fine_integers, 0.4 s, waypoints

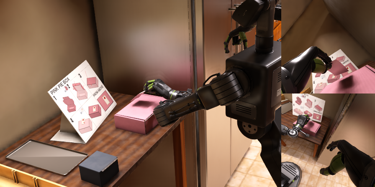R 346 -328 316, -12 26 -96, 98 15 -8, 76, tips 15 1 124, 24 92 126, 7 92 125, -10 40 66, -22 39 59. L 633 17 164, 89 23 -39, -38 -8 -92, 0, tips 14 -42 124, 23 -52 125, 6 -54 125, -10 -43 56, -22 -41 51. Base. Camera -688 1311 992, 66 -62 -41, -71 -70 -9
34608,-32850,31575,-18824,-21689,-1697,7582,1459,129,12444,2379,9201,12562,672,9220,12511,-982,3994,6598,-2166,3928,5923,63324,1684,16444,-16248,12783,-8357,0,1405,-4211,12383,2333,-5150,12530,593,-5408,12471,-1001,-4323,5587,-2180,-4147,5085,0,0,0

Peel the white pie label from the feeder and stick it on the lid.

34595,-32850,31585,-18829,-21687,-1709,7549,1464,120,12443,2378,9218,12560,715,9153,12561,-990,3982,6552,-2150,3935,5920,63221,1817,16416,-16245,12787,-8357,0,1561,-5456,11903,2131,-4332,12183,557,-4841,12194,-1032,-4264,5611,-2141,-4147,5084,-4,-18,-1
